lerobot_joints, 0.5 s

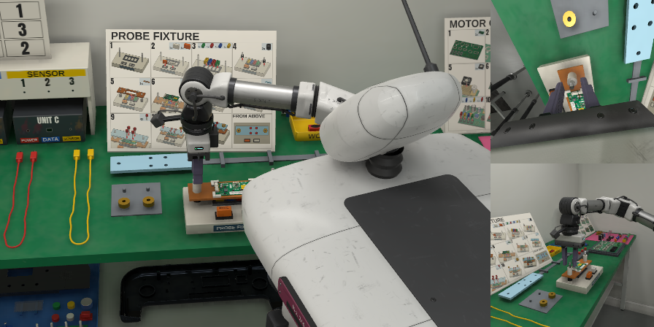R joints 41 109 -85 100 -70 92 -15, 725 100 106, 0 0 -100, 97 -26 0, 32. Torso joints 506. Camera -642 568 1205, 74 -32 -60, -37 -93 3
{"j1.pos": 41.2, "j2.pos": 108.9, "j3.pos": -84.5, "j4.pos": 100.3, "j5.pos": -70.3, "j6.pos": 91.7, "j7.pos": -14.7, "grip.pos": 29, "t1.pos": 505.9}

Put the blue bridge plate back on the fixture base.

{"j1.pos": 32.3, "j2.pos": 109.9, "j3.pos": -86.0, "j4.pos": 83.6, "j5.pos": -70.5, "j6.pos": 95.9, "j7.pos": -22.0, "grip.pos": 62, "t1.pos": 505.8}
